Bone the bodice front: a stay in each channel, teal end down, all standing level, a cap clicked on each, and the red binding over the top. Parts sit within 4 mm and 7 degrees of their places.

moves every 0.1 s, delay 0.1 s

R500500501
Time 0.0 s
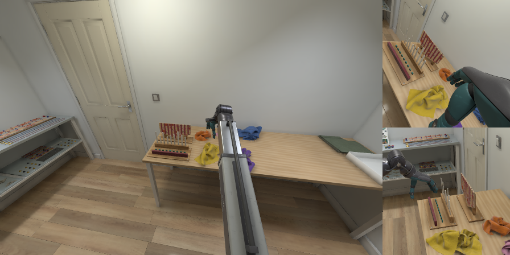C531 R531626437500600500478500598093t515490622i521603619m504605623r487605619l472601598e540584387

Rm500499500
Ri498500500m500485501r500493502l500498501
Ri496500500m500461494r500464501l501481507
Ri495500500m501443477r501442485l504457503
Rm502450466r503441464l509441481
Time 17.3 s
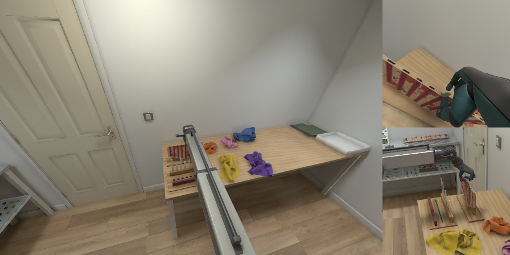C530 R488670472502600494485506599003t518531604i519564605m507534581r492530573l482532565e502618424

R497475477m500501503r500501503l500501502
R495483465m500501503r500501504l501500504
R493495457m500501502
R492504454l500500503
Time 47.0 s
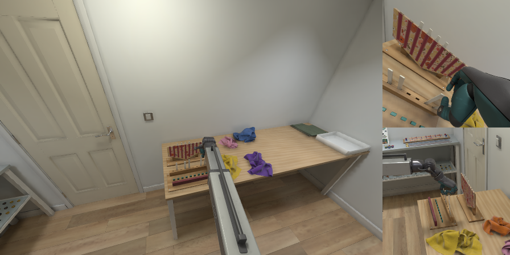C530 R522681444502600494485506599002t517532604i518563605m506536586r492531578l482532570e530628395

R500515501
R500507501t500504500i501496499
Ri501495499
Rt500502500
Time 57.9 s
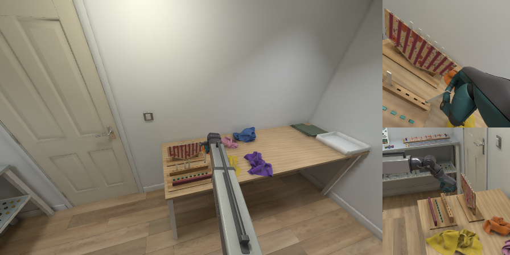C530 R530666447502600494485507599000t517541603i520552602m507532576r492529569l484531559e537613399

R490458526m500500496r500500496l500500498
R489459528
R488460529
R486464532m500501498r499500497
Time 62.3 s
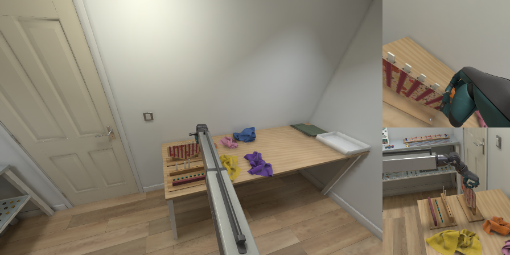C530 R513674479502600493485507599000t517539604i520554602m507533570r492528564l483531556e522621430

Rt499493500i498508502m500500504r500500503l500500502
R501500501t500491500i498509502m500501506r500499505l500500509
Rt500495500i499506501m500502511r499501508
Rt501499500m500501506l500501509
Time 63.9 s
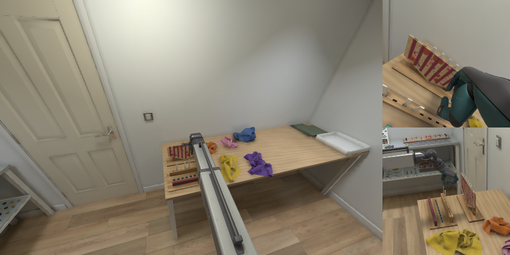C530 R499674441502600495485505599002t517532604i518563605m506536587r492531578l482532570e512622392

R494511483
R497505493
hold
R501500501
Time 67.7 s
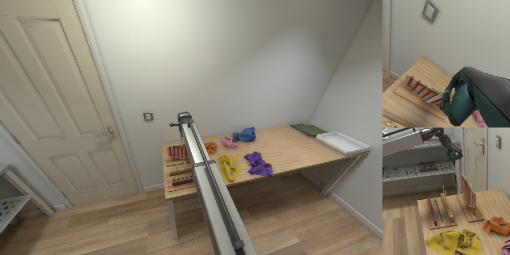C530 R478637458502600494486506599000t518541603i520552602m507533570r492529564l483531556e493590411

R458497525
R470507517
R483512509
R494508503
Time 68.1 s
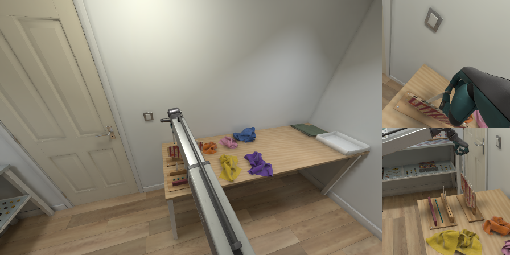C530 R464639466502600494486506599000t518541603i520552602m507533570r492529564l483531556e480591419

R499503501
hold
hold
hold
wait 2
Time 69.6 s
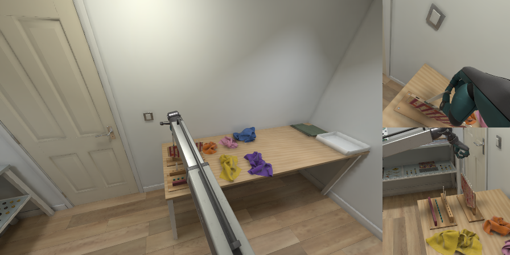C530 R464643466502600494486506599000t518541603i520552602m507533570r492529564l483531556e480595419

R501504500
hold
hold
R501502501
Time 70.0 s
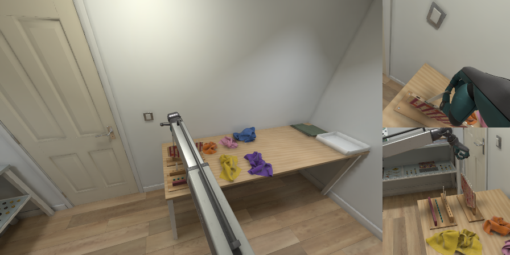C530 R464645466502600494486506599000t518541603i520552602m507533570r492529564l483531556e480596419

R501512501
R501525500
R500538500
R500545501
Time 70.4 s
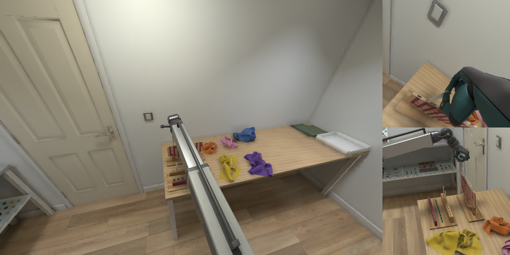C530 R464653466502600494486506599000t518541603i520552602m507533570r492529564l483531556e480606419

R500543502
R501537501t502514490i503488490
R501527500t501505497i501496497
R501516501t500499500i500501500r500500499
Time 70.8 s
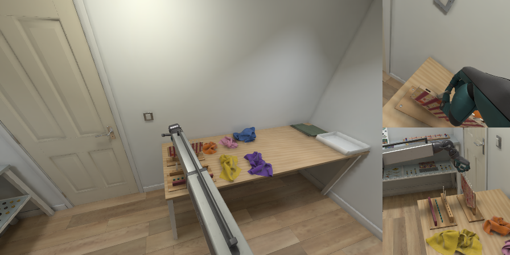C530 R464671466502600494485506599000t518541603i520552602m507533570r492529564l483531556e480620419

R501508501r500500499
Rt500499500r499500500
Rt501499501i500501500r499500500
Rt500497501i499503501r500501500
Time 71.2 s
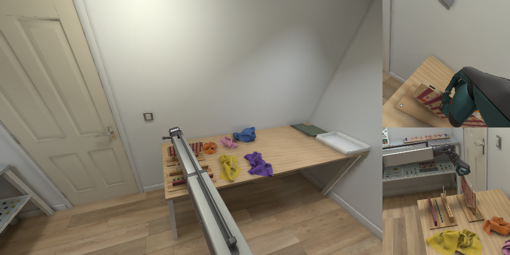C530 R464674466502600494486506599000t518539604i520554602m507533570r492529564l483531556e480622419

Rt499493500i498508502m500500504r500500503l500500503
Rt500491499i498510502m500501506r500501507l500500508
Rt500495499i499506501m499502511r499501505l500500506
R500498500t500499500m499501506r500500503l500501509
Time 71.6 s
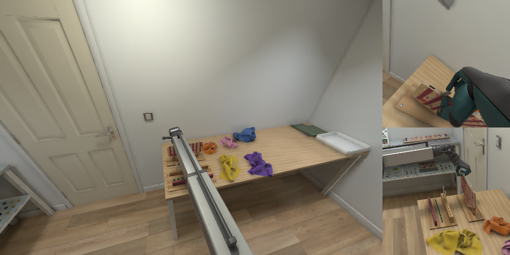C530 R464674466502600494486506599003t517530603i518563604m507534577r492530571l483530562e480622419

R501490500t500502500m500500507r500501503
R501481498m500501505r500501503
R504475487t500501500r499501503l500502504
R507476475m500501503r499501503l500501502
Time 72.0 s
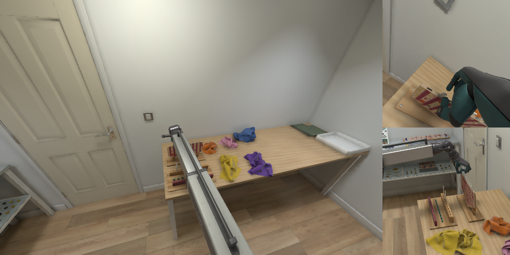C530 R465667464502600494486506599002t517532604i518564604m507535584r492531575l482531568e481615416

R510488464m500501502l500501502
R511504458m500501502r500500501
R511517460r500500501
R510526463l501500501
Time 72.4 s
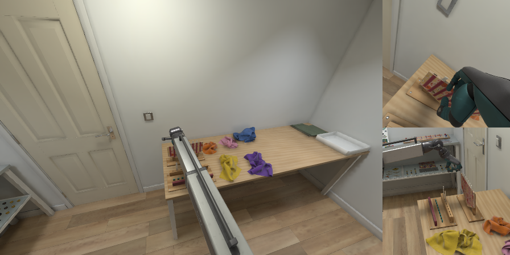C530 R469667447502600495486505599002t517532604i518564604m507535586r491531578l482532570e485616399

R508529467
R507528471
R506522478499500500500
R505516484
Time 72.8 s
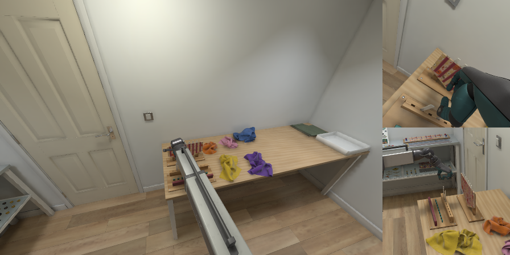C530 R472678435502600495485506599002t517532604i518564604m507536586r491531578l482532570e488624389

R503508492
hold
R501500501
hold
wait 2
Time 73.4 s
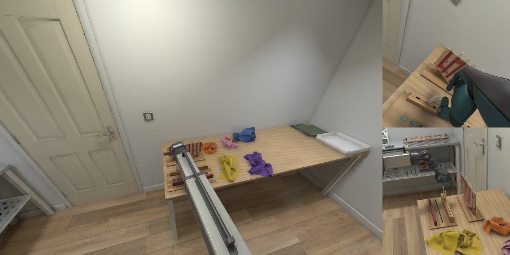C530 R473681432502600494486506599002t517532604i518564604m507536586r491531578l482532570e489627385

hold
R501507501
R501516501
R500522501
R500524501t500501500i500499500
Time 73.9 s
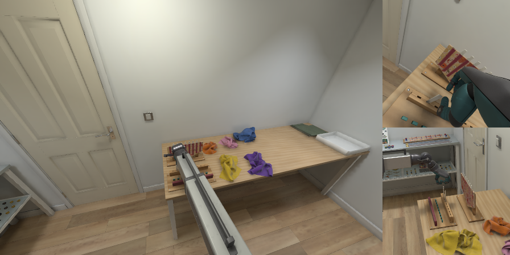C530 R473687432502600494486506599002t517532604i518564604m507536586r491531578l482532570e489632385

R501520500t500505500i501496499
R501513500
R501507501i500496499
Rt500502500i500496500
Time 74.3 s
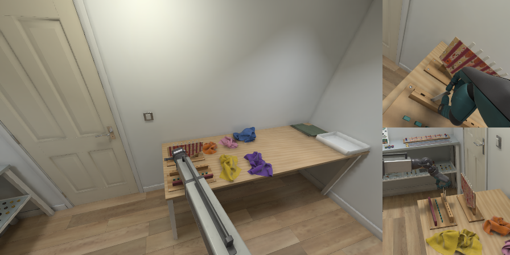C530 R473693432502600494485506599000t517536604i519560603m507536586r491531578l482532570e489638385

Ri500496500
Rt500502500i501496499
R500500500t500503500i501496499
Rt500503500
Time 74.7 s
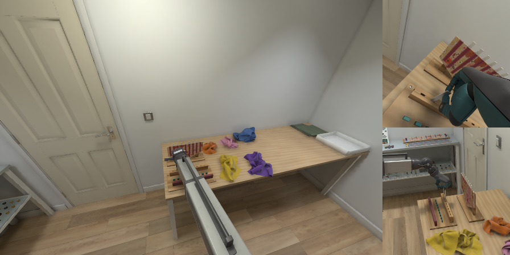C530 R473693432502600494486506599000t517538604i520555603m507536586r491531578l482532570e489638385

Rt500501500i499500500
Rt501506496i501494496m500500498r500499498l501500499
Rt502513490i503487490m500498496r500499496l501499497
Rt503518486i504483486m500498496l502499496
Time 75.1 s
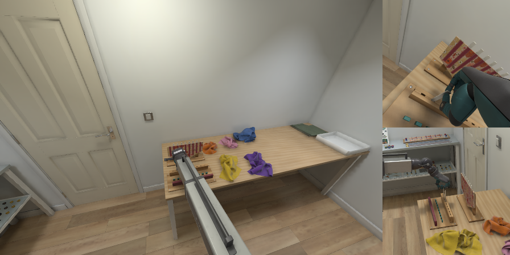C530 R472693432502600494485506599000t517541603i520553602m507535584r491531577l482532569e489638385

R501498501t503517487m500498496r500499496l502499496
R501488501t503518487i504484487m500498496r500499496l502500496
R501477501m500499496r500499496l501499496
R501464501m500499496r500499496l501499496
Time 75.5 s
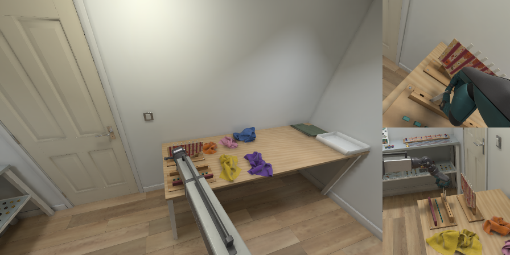C530 R473688432502600494486506599000t518541603i520552602m507533579r492530573l484530563e489634385

R500455502t503518486i504484486m500499496r500499496l501500496
R498452506m500499496r500499496
R496452512m500499496r500499496
R494455519m500500496r500499496l500500498
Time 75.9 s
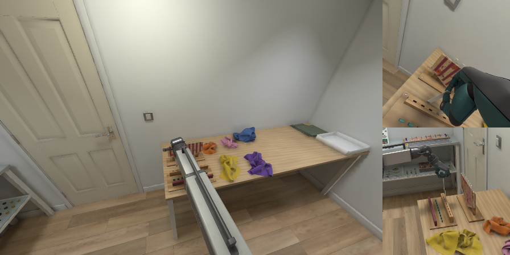C530 R471667434502600494486506599000t518541603i520552602m507532575r492528569l484530559e488616387

R492458524
R490458527
R489460528m500501498r500500497l500501500
R487464530
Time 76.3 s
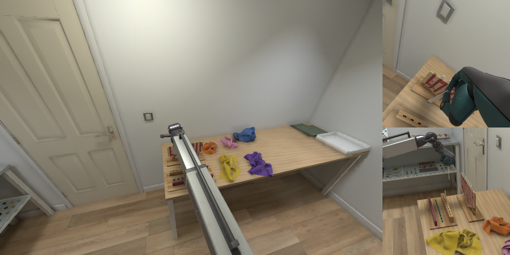C530 R467649445502600494486507599000t518541603i520552602m507532572r492528566l483530557e484600399

R484469534
R481481536
R479494536
R484506526
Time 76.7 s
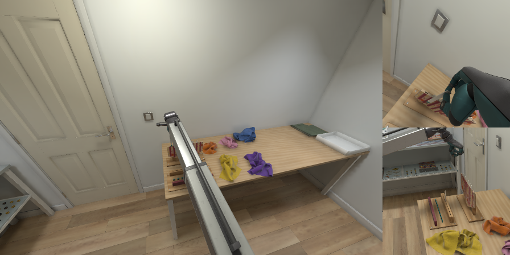C530 R458640461502600493486507599000t518541603i520552602m507533570r492528565l483531557e475592414

R491512514
R497509505
hold
hold
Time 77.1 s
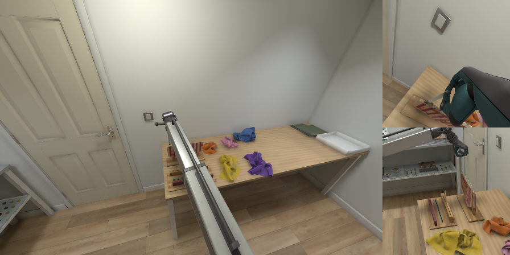C530 R456643464502600494486507599000t518541603i520552602m507533570r492528565l483531557e473595418

hold
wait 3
R500501500
R500503501
R500505501
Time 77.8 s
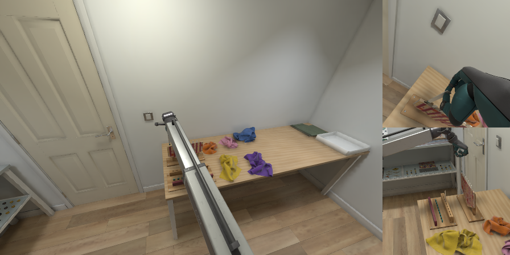C530 R456644464502600494486506599000t518541603i520552602m507533570r492528565l483531557e473595418

R500505501
R500505501
R500506501
R500506500
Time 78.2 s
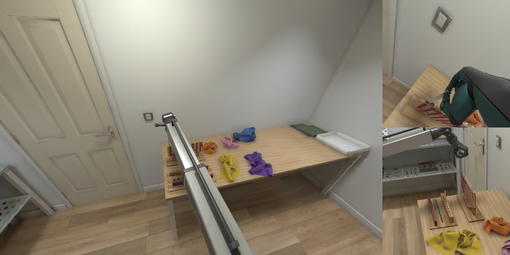C530 R455646464502600494486506599000t518541603i520552602m507533570r492528565l483531557e472598418

R501505500
R501505500
R501504501
hold
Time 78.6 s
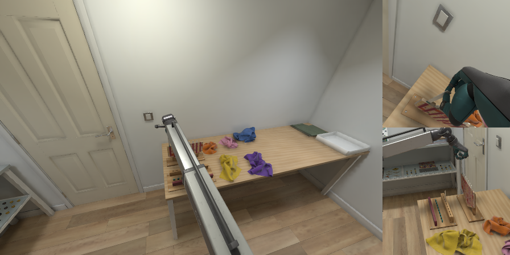C530 R455648464502600494486506599000t518541603i520552602m507533570r492528565l483531557e472599418

hold
R501500500
hold
R501504500
R502514501
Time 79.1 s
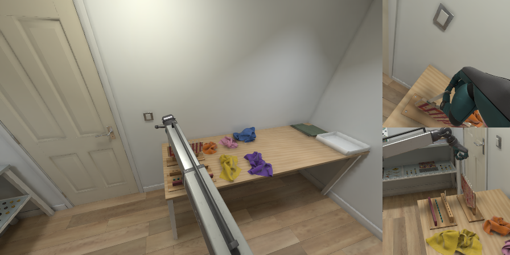C530 R455650464502600494486506599000t518541603i520552602m507533570r492528565l483531557e472600418

R502526501
R502538500500500501500
R501540500
R501535500
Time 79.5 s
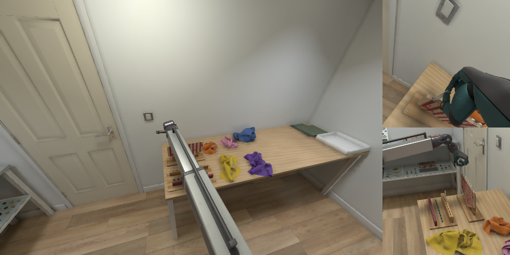C530 R456664464501600494486506599000t518541603i520552602m507533570r492528565l483531557e473613417

R501527500t501511493i502490493
R501519500t500501499i500499499r500500499
R501512500t500499500i500501500r500500501
Rr499500500
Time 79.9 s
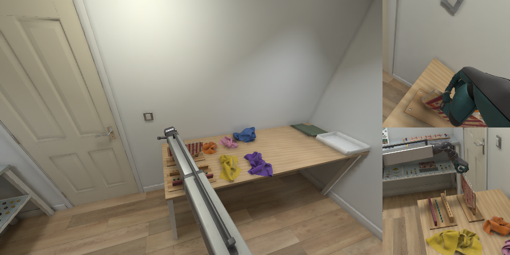C530 R456673464501600494486506599000t517540604i520553602m507533570r492528565l483531557e473620417

Rt501499500i500501500r500500499
Rt501499501r500500499
Rt500496500i499504501
Rt500491500i498511502m500500506r500500503l500499504
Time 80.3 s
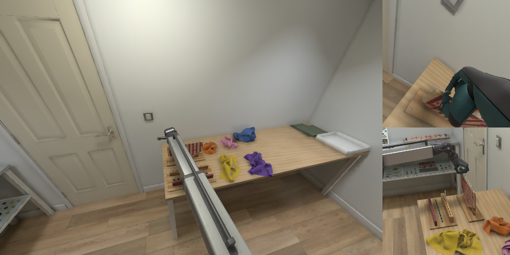C530 R456674464501600494486506599000t518538604i519555603m507533570r492528565l483531557e473621417

Ri499509502m500501506r499503507l500500504
Rt500496500i499505501m500502508r499502507l499501509
R501499500t500501500m500501505r500501505l500501506
R501489500i500499500m500501503r500500505l500500503
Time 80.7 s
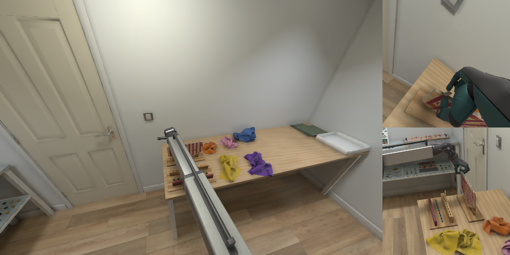C530 R456674464501600494486506599003t518530604i518564605m507534578r491530573l482531564e473621417

R503477499m499501506r500501503l500500505
R514474489r500502503l500501505
R526478477m500501505
R534491470m500501503
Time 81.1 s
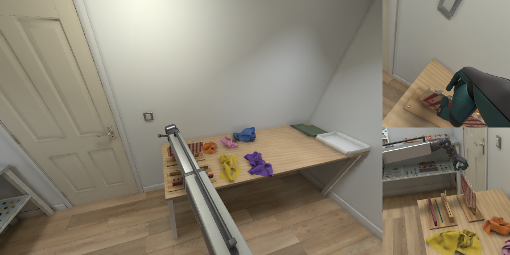C530 R461664459501600494485506599002t518532604i518563605m506535585r492532578l482532569e479613412

R538505467m500501502
R538517468
R536525471
R533528474499500499500
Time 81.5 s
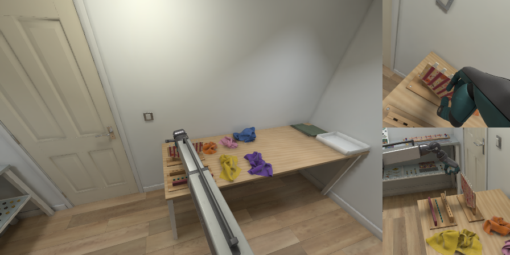C530 R477670445501600494485506599002t517532604i518563605m506536586r492532578l482532570e493618397

R531528475
R525523480500500499500
R517516487
R510509494
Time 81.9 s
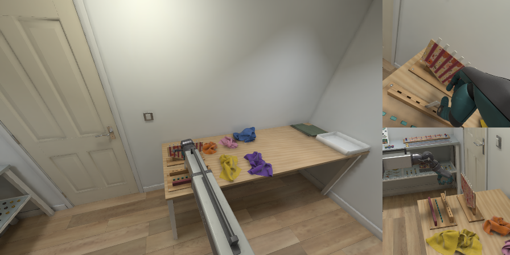C530 R488680436502600494485506599002t517532604i518563605m506536586r492532578l482532570e502627388

hold
hold
hold
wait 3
R500507501
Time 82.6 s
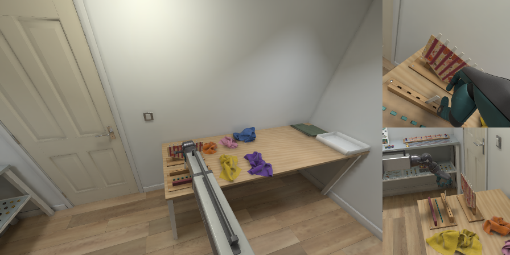C530 R489681435502600494486506599002t517532604i518563605m506536586r492532578l482532570e503627387

R500515501
R500522501
R500524501t500501500i500498500
R500520501t500505500i501495499
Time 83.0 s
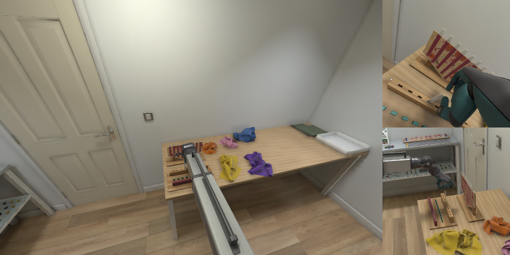C530 R489688436502600494486506599002t517532604i518563605m506536586r492532578l482532570e503635388

R501514501
R501508501i501495499
Rt500502500i500495499
Ri500495499
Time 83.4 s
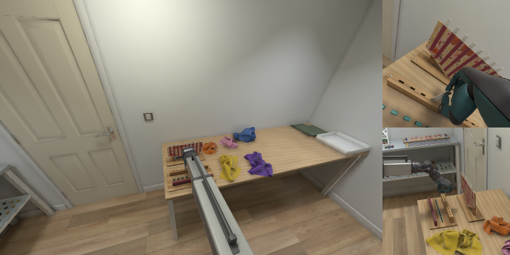C530 R489693436502600494486506599000t517537604i519557604m506536586r492532578l482532570e503638388

Rt500502500
Rt500503500
Rt500501500
Rt501506496i502493495m500500499r500499498l500500499
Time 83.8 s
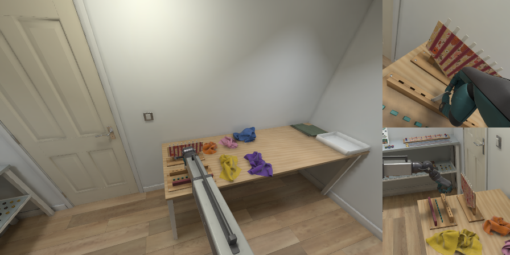C530 R489693436502600494486506599000t517539604i519554603m506536586r492532578l482532570e503638388

Rt502513490i503486489m500498496r500499496l501499497
Rt503518486i503483485l501499496
Ri502485487m500498496r500499496l502499496
R500498500t503519487i503484487m500498496r500499496l502500496
